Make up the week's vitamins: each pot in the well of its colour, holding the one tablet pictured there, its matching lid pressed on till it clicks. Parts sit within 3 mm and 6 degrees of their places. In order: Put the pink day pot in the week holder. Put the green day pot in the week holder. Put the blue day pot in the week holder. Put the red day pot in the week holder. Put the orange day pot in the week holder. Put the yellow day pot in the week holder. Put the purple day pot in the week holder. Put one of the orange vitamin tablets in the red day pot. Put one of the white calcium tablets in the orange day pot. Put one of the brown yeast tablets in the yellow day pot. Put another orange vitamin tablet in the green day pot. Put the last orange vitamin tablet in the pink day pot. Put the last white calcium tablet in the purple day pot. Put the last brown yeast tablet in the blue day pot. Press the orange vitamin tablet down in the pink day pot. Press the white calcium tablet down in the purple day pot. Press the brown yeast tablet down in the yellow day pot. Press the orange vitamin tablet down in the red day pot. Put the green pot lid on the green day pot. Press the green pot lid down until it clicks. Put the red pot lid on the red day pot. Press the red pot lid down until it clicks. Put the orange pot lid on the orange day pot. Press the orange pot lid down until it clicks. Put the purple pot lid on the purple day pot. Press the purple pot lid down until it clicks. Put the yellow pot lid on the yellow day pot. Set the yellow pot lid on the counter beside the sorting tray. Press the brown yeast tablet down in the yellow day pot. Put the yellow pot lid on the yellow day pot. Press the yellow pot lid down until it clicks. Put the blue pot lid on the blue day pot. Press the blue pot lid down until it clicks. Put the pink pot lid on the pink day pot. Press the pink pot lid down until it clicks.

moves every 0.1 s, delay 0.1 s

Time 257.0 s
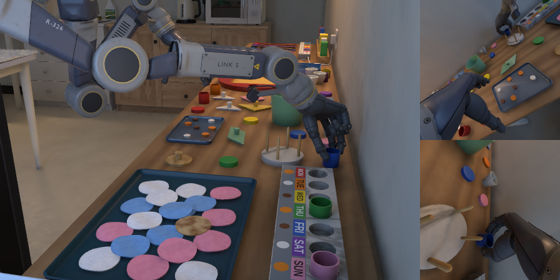C521 R564590468531591472568500573032t515523625i524570626m506570626r490540566l479539559e459536437 L483567544500600500403500523096t515512623i521394624m504394625r487393622l472396602e416576533

Rt500500499i500494500m500499499
R498498498t500508498i500498499m500497498
R498491497500502500500t501515497i499498499m500495498r500500497l500500498
R497483493500504500500t502518496i499496498m500493497
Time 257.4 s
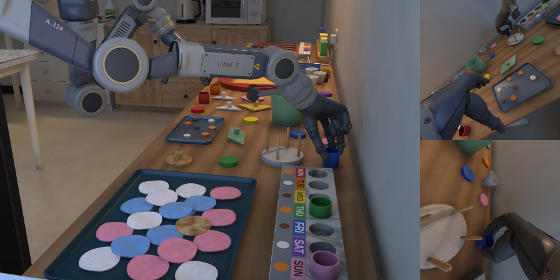C521 R564589468531591471568500573030t515522624i524567626m506568626r490540566l479539559e459536437 L483567544500600500403500523096t515512623i521394624m504394625r487393622l472396602e416576533

R493477481500507500500t501516497i499494499r500500497l501500497
R489475469500510500500i499493498m499492497r500500497
R487477460500511500500t501514497r500500497l501500498
R486480455500512500500r500500497l500500498
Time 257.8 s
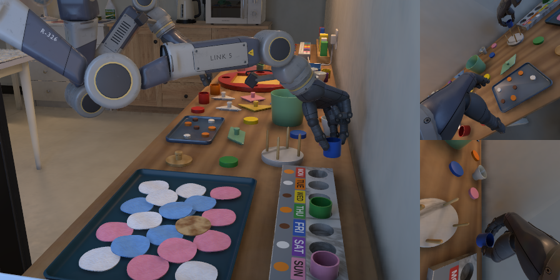C521 R562581460528591469575500566029t515524624i524568626m506568625r490540562l479539556e457542432 L483567544500600500403500523096t515512623i521394624m504394625r487393622l472396602e416576533

R485483452499512500500
R485486451499511500500m500492498r500500497l500500498
R485488451500511500500
R485490451500512501500r500501498l500501498
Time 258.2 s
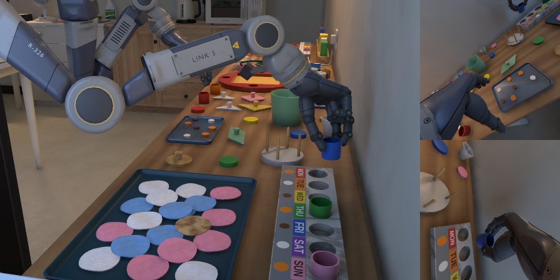C521 R555573439523590464585499552029t515524624i524568625m506568625r491540559l479539554e452550423 L483567544500600500403500523096t515512623i521394624m504394625r487393622l472396602e416576534

R485493450500512501500
R485496450500511500500
R485500450499511500500r499501499l500501499
R485504451499512500500
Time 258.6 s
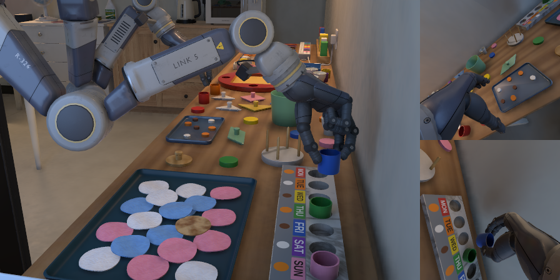C521 R548570414515591461594499534029t515524624i524568625m506568626r491541557l479540552e447554417 L483567544500600500403500523096t515512623i521394624m504394625r487393622l472396602e416576534

R486512455500513500500
R488519462500512500500r500501499l500501499
R492521475500509500500
R496521488500505500500
